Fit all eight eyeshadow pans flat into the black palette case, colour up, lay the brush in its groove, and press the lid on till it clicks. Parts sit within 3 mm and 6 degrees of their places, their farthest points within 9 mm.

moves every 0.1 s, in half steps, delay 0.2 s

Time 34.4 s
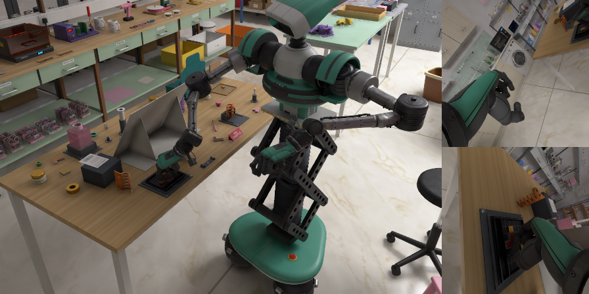C532 R442750579493597523404500473000t517539606i519551607m506544568r490541561l478540555e471684658 L533697506478594474593528523018t517476606i517430608m506456574r490460566l479461560e650655539

R504480514
R500488507
hold
hold
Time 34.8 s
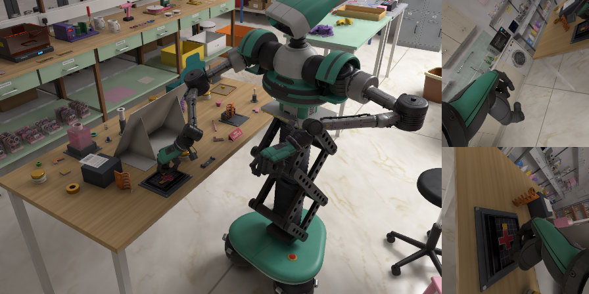C532 R442746582493597523404499473000t517539606i519551607m506544568r490541561l478540555e469682662 L533697506478594474593528523018t517476606i517430608m506456574r490460566l479461560e650655539

hold
hold
R498502492
R496504484
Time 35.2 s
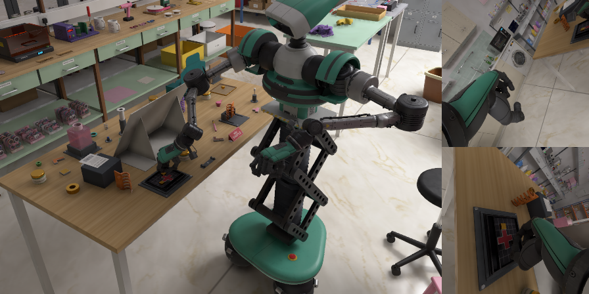C532 R442745582493597523404500473000t517539606i519551607m506544568r490541561l478540555e469682662 L533697506478594474593528523018t517476606i517430608m506456574r490460566l479461560e650655539

R496512479
R497518482501500498500
R497518489
R498514496
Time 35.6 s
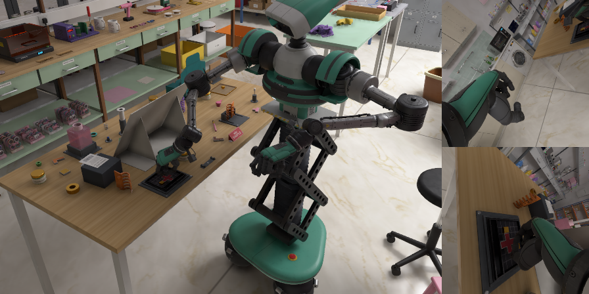C532 R442747578493597524404500473000t517539606i519551607m506544568r490541561l478540555e470683659 L533697506478594474593528523018t517476606i517430608m506456574r490460566l479461560e650655539

hold
hold
hold
hold
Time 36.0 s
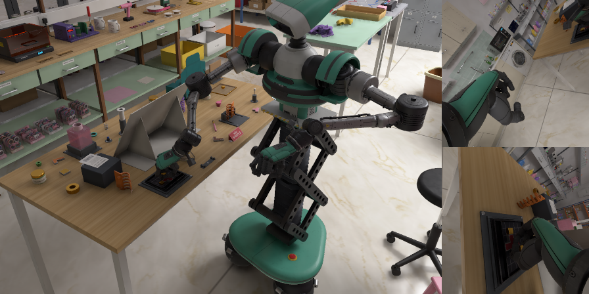C532 R441750577494597524404501473000t517539606i519551607m506544568r490541561l478540555e471684657 L533697506478594474593528523018t517476606i517430608m506456574r490460566l479461560e650655539

R502502501
R502504501
R500504500
R500504500
R499504502
R499504502500502500500
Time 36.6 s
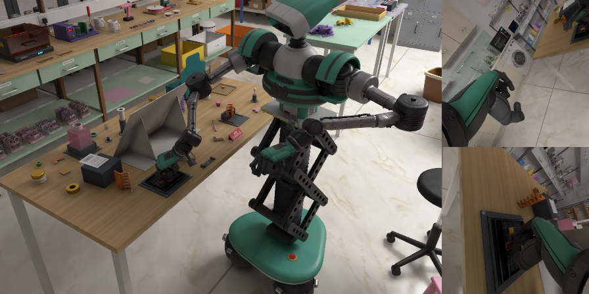C532 R441750577494597524404501473000t517539606i519551607m506544568r490541561l478540555e471684657 L533697506478594474593528523018t517476606i517430608m506456574r490460566l479461560e650655539

R499504502500504500500
R502504501500506500500
R502504501502506501500t500501499
R499504502502506501500
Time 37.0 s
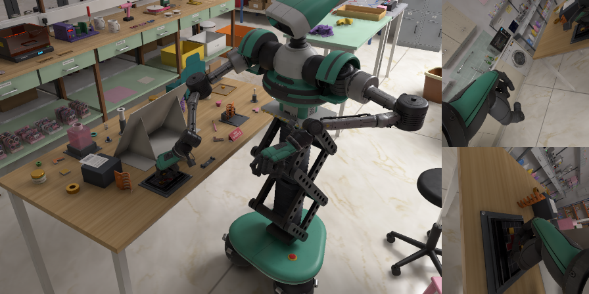C532 R441751577494597524403500474000t517539606i519550607m506544568r490541561l478540555e472684657 L533697506478594474593529523018t517476606i517430608m506456574r490460566l479461560e650655539

R499504502500506500500
hold
R501504503501502498500
hold
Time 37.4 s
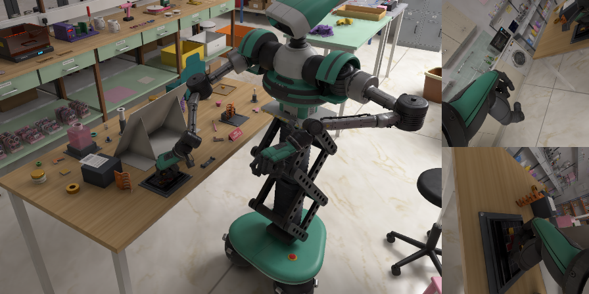C532 R441751577494597524402500478000t517539606i520550607m506544568r490541561l478540555e472685655 L533697506478594474593528523018t517476606i517430608m506456574r490460566l479461560e650655539

hold
Ri501500500
hold
hold
hold
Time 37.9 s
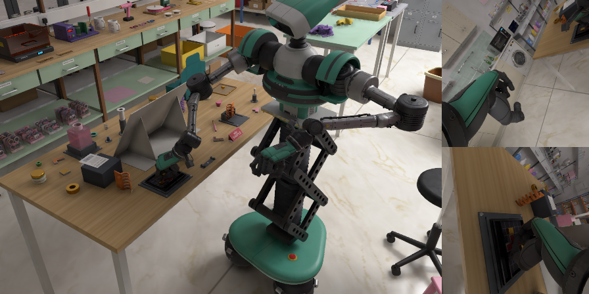C532 R441751578495597524402500479000t517539605i520550606m506544568r490541561l478540555e472685655 L533697506478594474593528523018t517476606i517430608m506456574r490460566l479461560e650655539

Ri499500501
hold
R502496501
R501486505
R503476511
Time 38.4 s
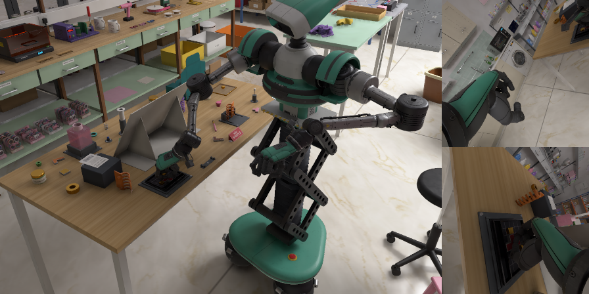C532 R441751578495597524402500479000t517539605i520550606m506544568r490541561l478540555e472685655 L533697506478594474593528523018t517476606i517430608m506456574r490460566l479461560e650655539

R504472516
R503478515t501502500
R502488508i501499499
R501496503i500498499
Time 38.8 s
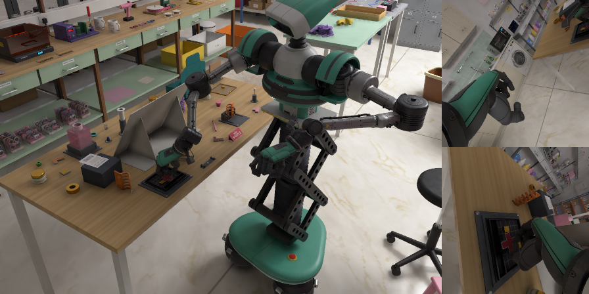C532 R442747580495597524402500479000t517539605i519551607m506544568r490541561l478540555e471683658 L533697506478594474593528523018t517476606i517430608m506456574r490460566l479461560e650655539

hold
hold
hold
R519504483
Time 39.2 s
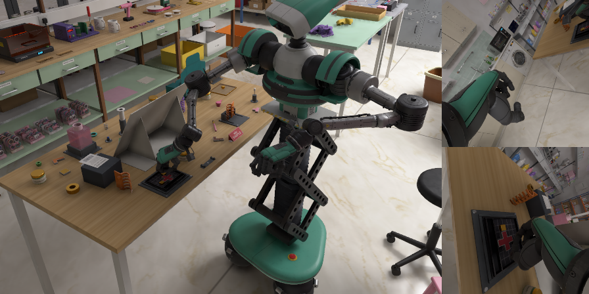C532 R442745581495597524402501479000t517539606i519551607m506544568r490541561l478540555e470683659 L533697506478594474593528523018t517476606i517430608m506456574r490460566l479461560e650655539

R533508468499500502500
R525514473
R509516489
R501514498
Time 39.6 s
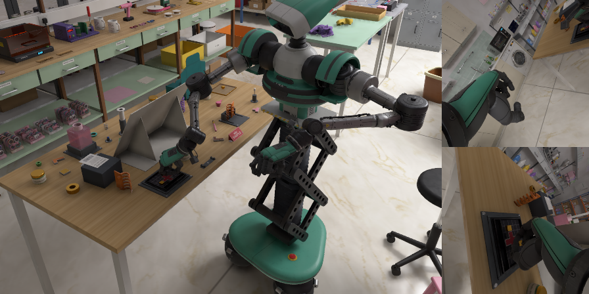C532 R446746577495597524402500479000t517539606i519551607m506544568r490541561l478540555e472684656 L533697506478594474593528523018t517476606i517430608m506456574r490460566l479461560e650655539

R499510502
R499506502500500500500
hold
hold
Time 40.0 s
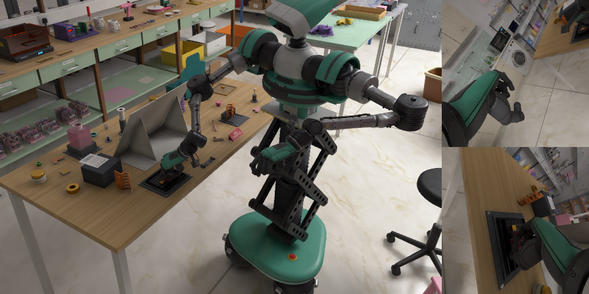C532 R447749576495597524402500479000t517539606i519551607m506544568r490541561l478540555e473685654 L533697506478594474593528523018t517476606i517430608m506456574r490460566l479461560e650655539

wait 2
R500500500
R500502500
R502504501
R500504500
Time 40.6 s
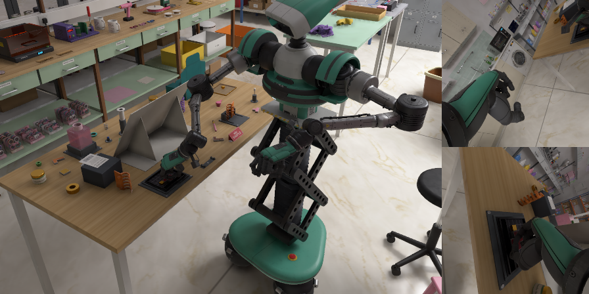C532 R447750576495597524402500479000t517539606i519551607m506544568r490541561l478540555e473686654 L533697506478594474593528523018t517476606i517430608m506456574r490460566l479461560e650655539

hold
R500502500
R500504500
R500504500
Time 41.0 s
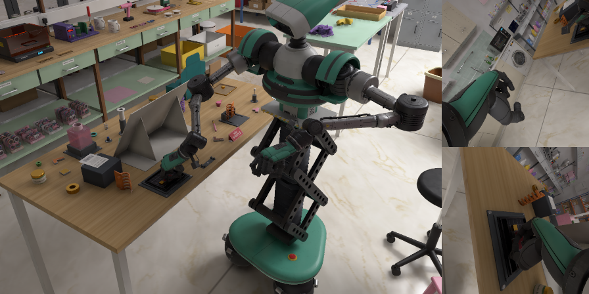C532 R447750576495597524402500479000t517539606i519551607m506544568r490541561l478540555e474686654 L533697506478594474593528523018t517476606i517430608m506456574r490460566l479461560e650655539

R500504500
hold
Ri500499500
R500504500
hold
Rt500501499
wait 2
R502494501
R502484504
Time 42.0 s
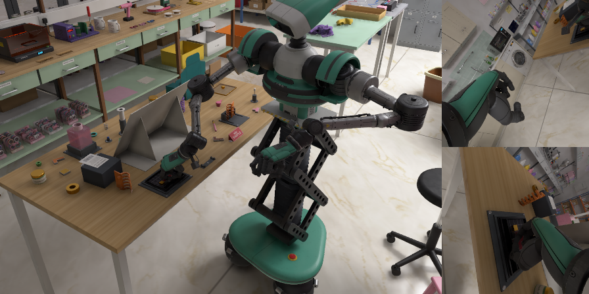C532 R446751576494597524402500479000t517539606i519550607m506544568r490541561l478540555e474686654 L533697506478594474593528523018t517476606i517430608m506456574r490460566l479461560e650655539

R503474511
R504472516
R503480515
R502490508
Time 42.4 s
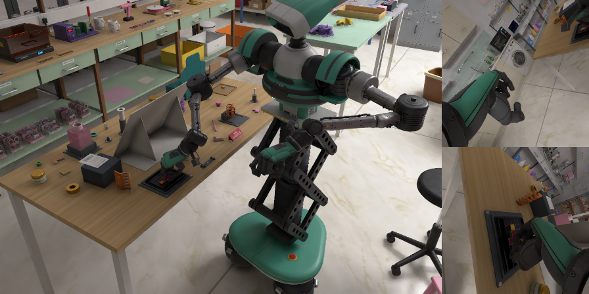C532 R447747577495597524402500479000t517539606i519551607m506544568r490541561l478540555e473685655 L533698506478594474593528523018t517476606i517430608m506456574r490460566l479461560e650655539

hold
hold
hold
hold
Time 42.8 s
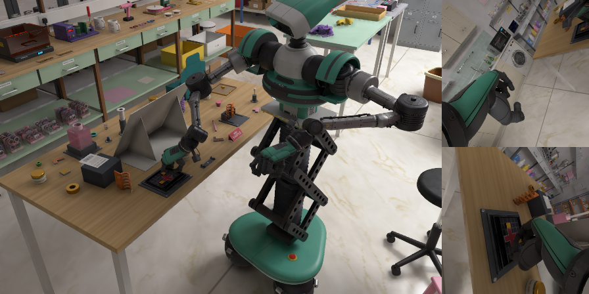C532 R447745579495597524402500479000t517539606i519551607m506544568r490541561l478540555e471685658 L533697506478594474593528523018t517476606i517430608m506456574r490460566l479461560e650655539

Rt500502499
Re491480495
Re485460491
Re484452488
Re487452487
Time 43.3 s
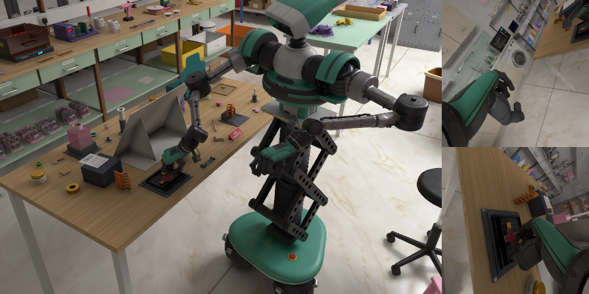C532 R447745579495597524402500479000t517539606i519551607m506544568r490541561l478540555e471683657 L533697506478594474593528523018t517476606i517430608m506456574r490460566l479461560e650655539

Re488452486
Rt501503500i501498499e490454485
R499498502e495466488
Ri500498499
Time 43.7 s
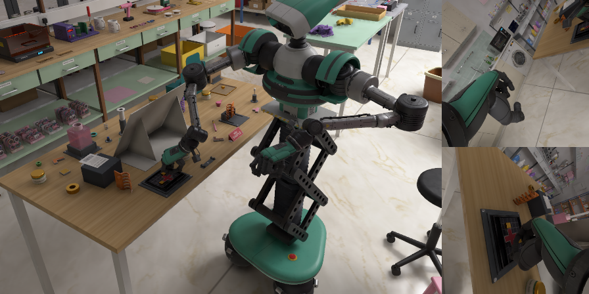C532 R447745579494597524402500479000t517539606i519551607m506544568r490541561l478540555e468673655 L533698506478594474593528523018t517476606i517430608m506456574r490460566l479461560e650655539

hold
Rt500502499
hold
Rt500501499
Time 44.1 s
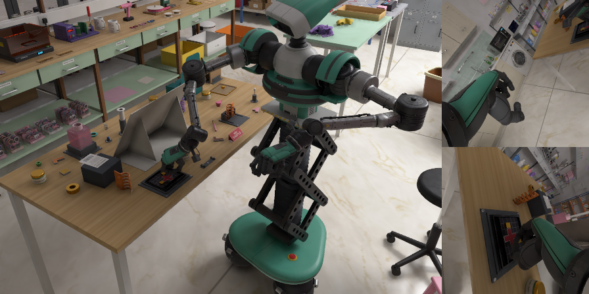C532 R447745579495597524402500479000t517540606i519551608m506544568r490541561l478540555e467668653 L533697506478594474593528523018t517476606i517430608m506456574r490460566l479461560e650655539

R500490500t500497500i500503500m500500501r500500501
R500476500t498487501i498515501m500499503r500500502l501499502
R500452500t498481501i497521500m500500505l501499504
R500432500t499482500i497522499m500500505r500500502
R499418497t499489500i498513499r500500502l500500502
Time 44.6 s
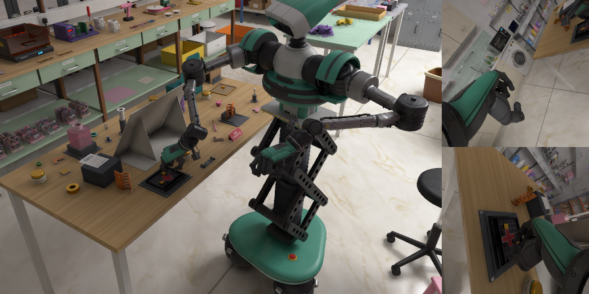C532 R447742579495597524402500479005t516531607i518560608m506543570r490540562l479540556e467668654 L533697506478594474593528523018t517476606i517430608m506456574r490460566l479461560e650655539

R500414500t500495500r500500502l500500501e490458508
R500412500i500501500r500500502e491456507
R500412500t501500499e494460506
R500412500e496464502
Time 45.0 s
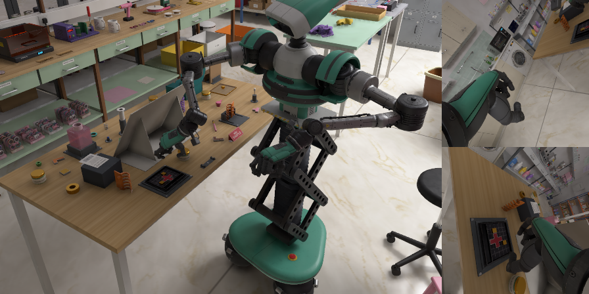C532 R447724579494597524402500479028t515517607i516577607m506543574r490540565l479539559e465661656 L533697506478594474593528523018t517476606i517430608m506456574r490460566l479461560e650655539

R497412501e497464505
R492414514493500500500e491466532
R486412531484498504500e485468561
R474412559471496510500e481474607
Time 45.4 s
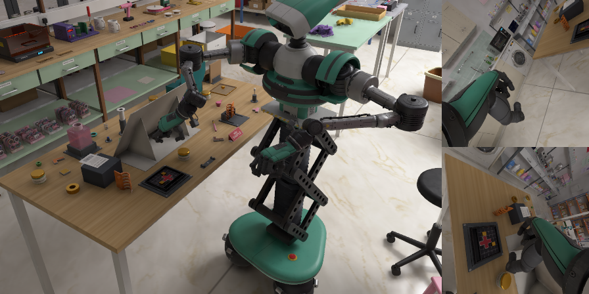C532 R447706579494597524402499479028t516517606i516577607m506543574r490540566l479539559e464653658 L533698506478594474593528523018t517476606i517430608m506456574r490460566l479461560e650655539

R462412584461494514500e486484645
R452416604459494518500e502494666
R449418614463494523500e522502671
R449434614474494520500e538506655
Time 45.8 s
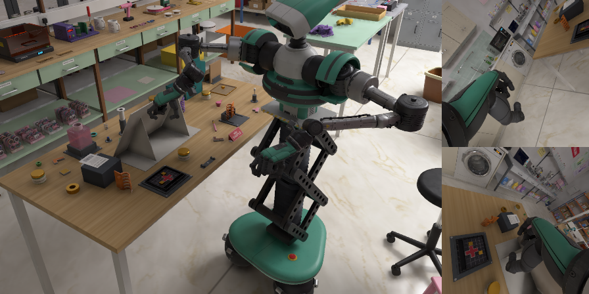C532 R440687592486599500404486477028t516517606i516577607m506543574r490540566l479539559e460647679 L533698506478594474593528523018t517476606i517430608m506456574r490460566l479461560e650656539

R447454613488494516500e549510633
R445474609497496512500
R445492609505496508500
R443498608509498505500
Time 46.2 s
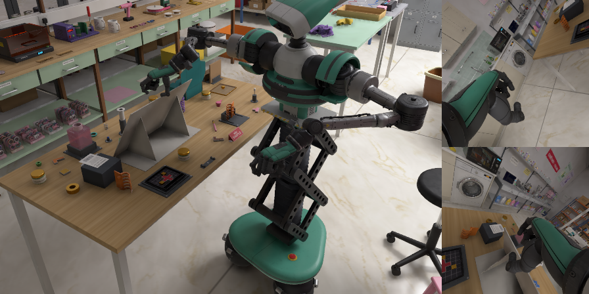C532 R429675616472595484408469476028t516517606i516577607m506543574r490540566l479539559e467648712 L533697506478594474593529523018t517476606i517430608m506456574r490460566l479461560e650655539

R442500610511498504500
R445500609511498504500
R445500609510498503500
R445504609510498503500
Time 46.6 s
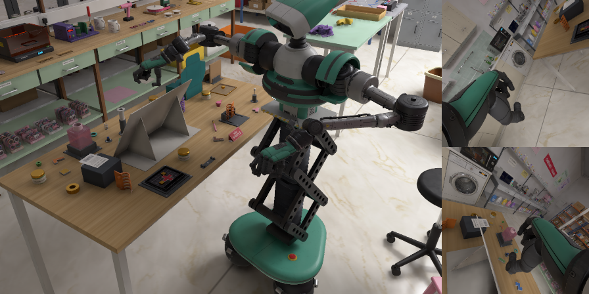C532 R416674639469594489410467472028t516517606i516577607m506543574r490540566l479539559e479651730 L533697506478594474593528523018t517476606i517430608m506456574r490460566l479461560e650655539

R445514609511496502500e548512537
R445534609511496502500e541512529
R443552608510498499500e537510524
R443568608510498492500e523506516
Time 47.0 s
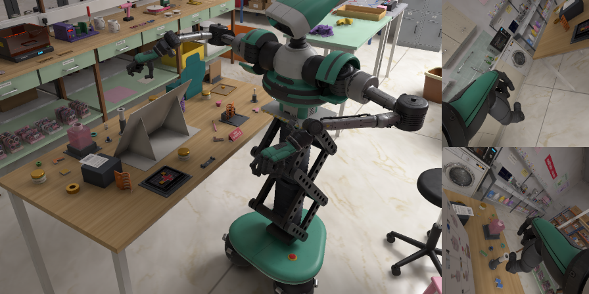C532 R404676662467594496411468467028t516517606i516577607m506543574r490540566l479539559e491653740 L533698506478594474593528523018t517476606i517430608m506456574r490460566l479461560e650656539

R443582608508498482500
R448582595505496475500
R456586578502496469500
R469584552499498469500
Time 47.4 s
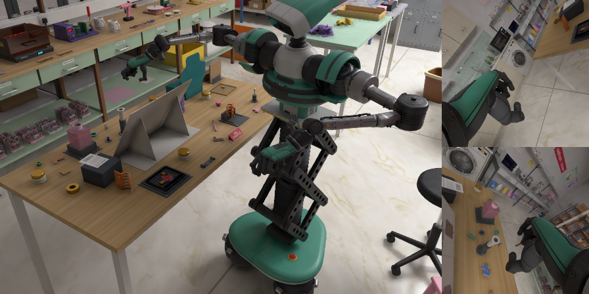C532 R392692685476597501409478464028t516517606i516577607m506543574r490540566l479539559e495654743 L533697506478594474593529523018t517476606i517430608m506456574r490460566l479461560e650655539

R481584528499500474500
R493584512500500481500
R500584504499500490500
R502584501
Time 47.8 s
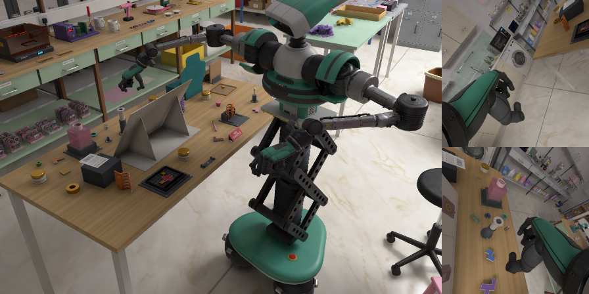C532 R387710695497600500407498462028t516517606i516577607m506543574r490540566l479539559e489653738 L533697506478594474593528523018t517476606i517430608m506456574r490460566l479461560e650655539

R502586501
R502586501
R499584502
R499578502
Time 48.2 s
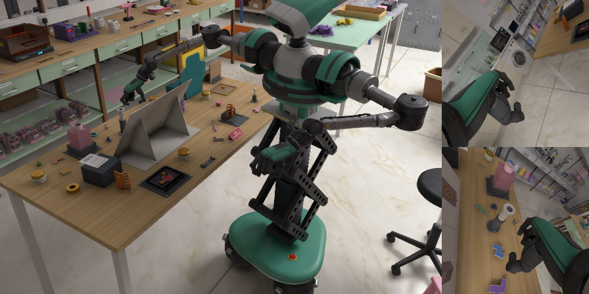C532 R387729695500600500407500462028t516517606i516577607m506543574r490540566l479539559e484654735 L533697506478594474593528523018t517476606i517430608m506456574r490460566l479461560e650655539

R500568500
R502550501
R502532501
R502516501
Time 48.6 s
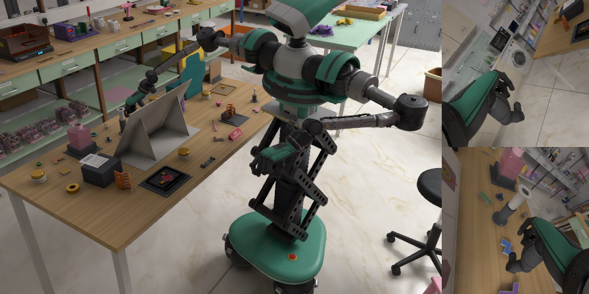C532 R387745695500600500407500462028t516517606i516577607m506543574r490540566l479539559e479655730 L533697506478594474593528523018t517476606i517430608m506456574r490460566l479461560e650655539

R500506500
hold
hold
R498504499
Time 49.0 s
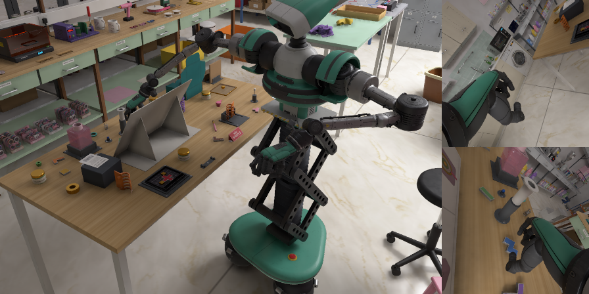C532 R387748695500600500407500462028t516517606i516577607m506543574r490540566l479539559e478656728 L533697506478594474593528523018t517476606i517430608m506456574r490460566l479461560e650655539

R498510499
R498520499
R498526499503498499500
R498530499
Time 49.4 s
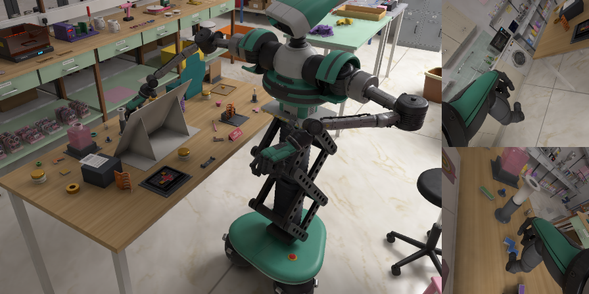C532 R387750695500600500407500462028t516517606i516577607m506543574r490540566l479539559e477657727 L533697506478594474593528523018t517476606i517430608m506456574r490460566l479461560e650655539

R500530500
R500522500
R500512500
hold
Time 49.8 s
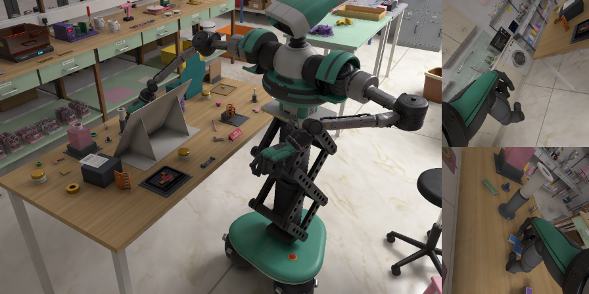C532 R387756695500600501408501461028t516517606i516577607m506543574r490540566l479539559e475659724 L533697506478594474593528523018t517476606i517430608m506456574r490460566l479461560e650655539

R502508501t500499500
Ri500501501
Ri500501502
R502506501
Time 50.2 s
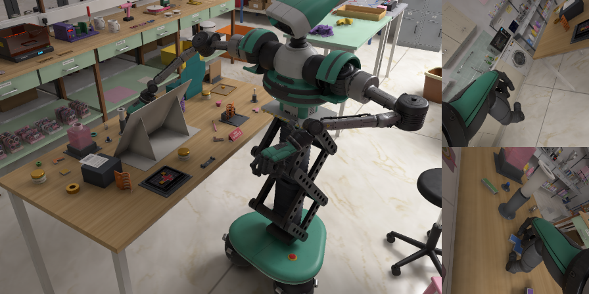C532 R387756695500600501408500462027t516518606i516576607m506543574r490540566l479539559e474659723 L533697506478594474593529523018t517476606i517430608m506456574r490460566l479461560e650655539

R503498499t500499501
R505490499t500502500i500498501
R504490500500498500500t500505500i500495500
Rt501506500
Rt501504500i501495500
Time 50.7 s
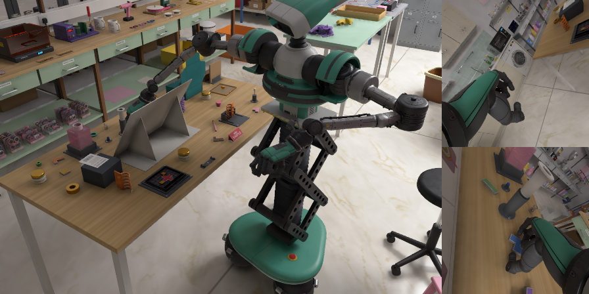C532 R387755695500600501408501461028t516517607i516576608m506543574r490540566l479539559e475659724 L533698506478594474593528523018t517476606i517430608m506456574r490460566l479461560e650655539

Ri501495500
Ri501495500
Rt500501500i500495500
Rt500500499i500499499
